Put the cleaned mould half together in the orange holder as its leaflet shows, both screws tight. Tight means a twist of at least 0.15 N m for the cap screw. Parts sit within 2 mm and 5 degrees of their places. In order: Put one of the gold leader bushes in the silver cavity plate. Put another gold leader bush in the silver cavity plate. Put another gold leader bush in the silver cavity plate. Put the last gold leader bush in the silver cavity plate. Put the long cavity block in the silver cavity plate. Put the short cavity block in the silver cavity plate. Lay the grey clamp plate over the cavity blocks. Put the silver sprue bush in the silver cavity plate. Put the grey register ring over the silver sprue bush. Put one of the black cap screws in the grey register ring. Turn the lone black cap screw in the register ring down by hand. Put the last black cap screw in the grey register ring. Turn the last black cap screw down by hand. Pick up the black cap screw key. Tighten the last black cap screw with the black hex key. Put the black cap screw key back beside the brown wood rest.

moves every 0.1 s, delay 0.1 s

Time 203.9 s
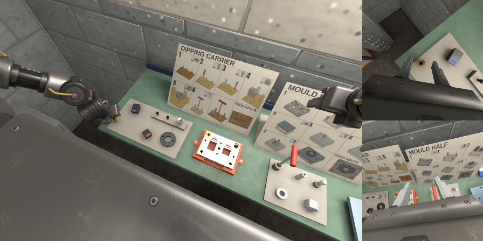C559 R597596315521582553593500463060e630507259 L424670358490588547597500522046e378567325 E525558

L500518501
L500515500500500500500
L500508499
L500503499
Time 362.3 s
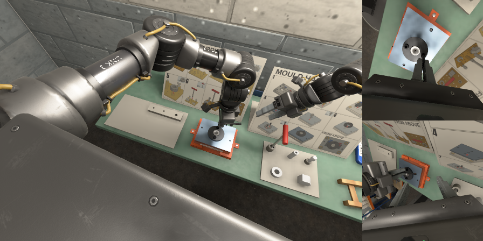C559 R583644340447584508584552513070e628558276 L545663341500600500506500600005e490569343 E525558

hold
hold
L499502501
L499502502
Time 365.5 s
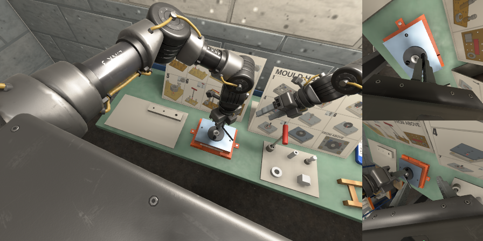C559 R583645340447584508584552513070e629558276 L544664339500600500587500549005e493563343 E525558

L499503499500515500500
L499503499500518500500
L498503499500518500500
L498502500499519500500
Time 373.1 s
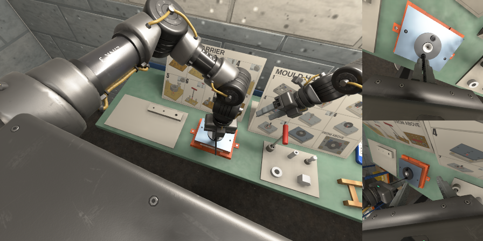C559 R583644340447584508584552513070e629558276 L538664327500600500599500483005e491559344 E525558

L498500500500520500500
L498500500500520500500
L498500500500520500500
L498500500500520500500
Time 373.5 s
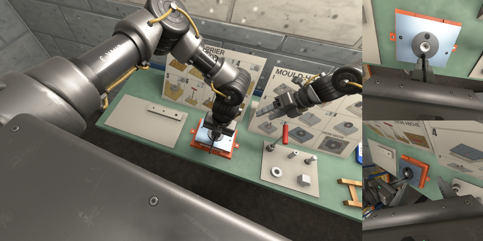C559 R583644340447584508584552513070e628558276 L537664327500600500590500457005e492557344 E525558

L499500500500521500500
L499500501500520499500e496501502
L499500501500513499500
hold
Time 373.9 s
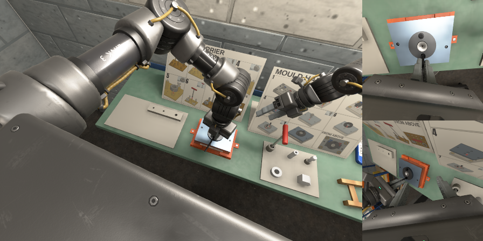C559 R583644340447584508584552513070e628558276 L537664327500600500576500435006e492557344 E525558

hold
hold
L500500500500496500500
L500500500500491500500
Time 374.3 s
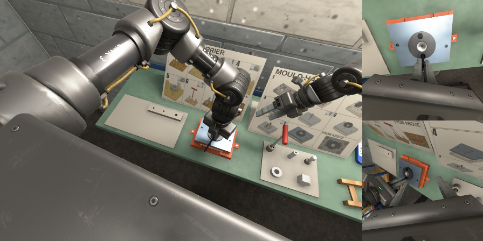C559 R583645340447584508584552513070e628558276 L537665327500600500576501435006e492557344 E525558

L500500499499488499500
L500500499499488499500
L500500499500492500500
L500500499500497500500
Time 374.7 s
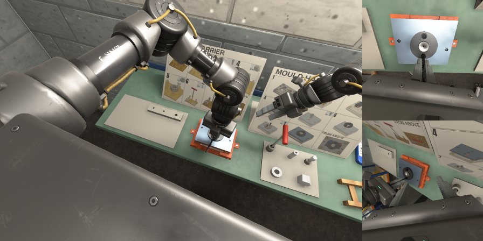C559 R583645340447584508584552513070e629558276 L537665327500600500586500449005e491559344 E525558

hold
hold
L500496500
L500492500
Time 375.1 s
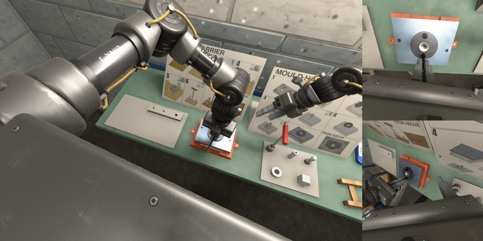C559 R583645340447584508584552513070e628558276 L537665327500600500586500449005e491559344 E525558

L500488500500499500500
L500487500500496499500
L500487501500492498500
L500488502500488497500
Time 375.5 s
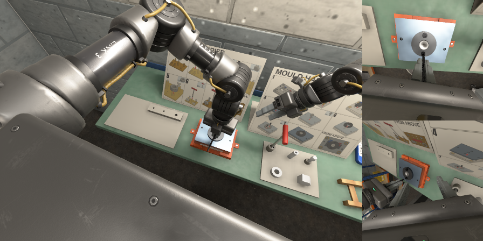C559 R583645340447584508584552513070e628558276 L537660327501600500588499453005e490556345 E525558

L501489503499482495500
L501492504498477493500
L501495505498472491500
L501497505497469491500
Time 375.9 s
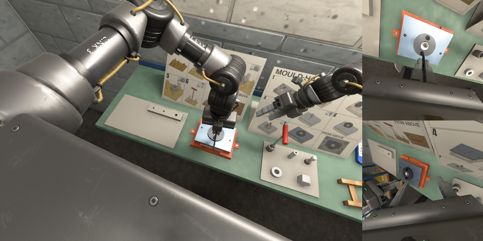C559 R583645340447584508584552513070e628558276 L538656328509600500598491480005e484555348 E525558

L502498505496467490500
L502498506495467490500e476510507
L502498506494466490500
L502497506493467489500
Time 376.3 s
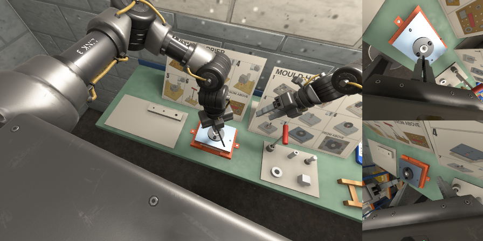C559 R583644340447584508584552513070e629558276 L539654331523597502593477529005e473560352 E525558

L501498506491467489500
L501498506490468489500
L501497506489468488500
L502497506488468488500e471516501
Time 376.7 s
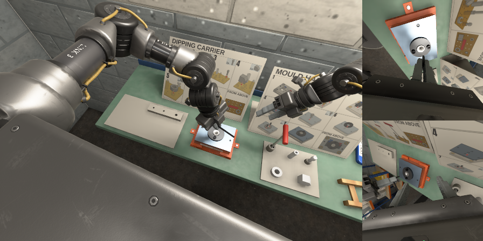C559 R583644340447584508584552513070e629558276 L539653333537593504564471571005e462566353 E525558

L502497505487469488500e474515499
L502497505486469488500
L501497505485470488500
L501498506484471487500
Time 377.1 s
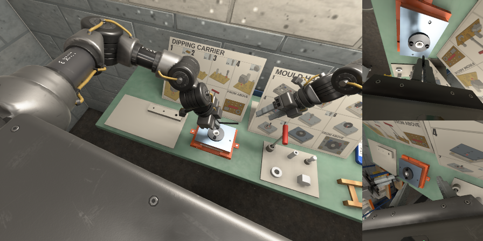C559 R583645340447584508584552513070e628558276 L540653336550586507520481596005e450574353 E525558

L501497507483471487500
R498499500500500500495 L501497506483472487500e474519493
R492497503503501500500 L501497506482473486500e475517492
R483494506505503501486 L501497506481473486500e475520490
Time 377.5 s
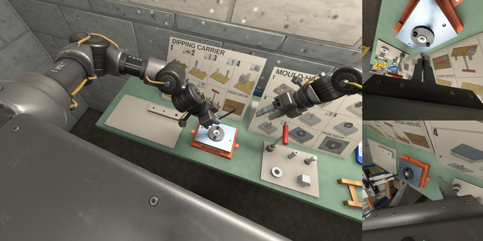C559 R582644340447584509584552513065e629558276 L541651338562578510476506597005e439582350 E525558

R473490509508504502500 L501496506479474486500
R464487512511504503488 L501496505479476486500
R457485515513505503500e501505498 L501496506479476485500
R453484517514506504490 L501496506479477485500
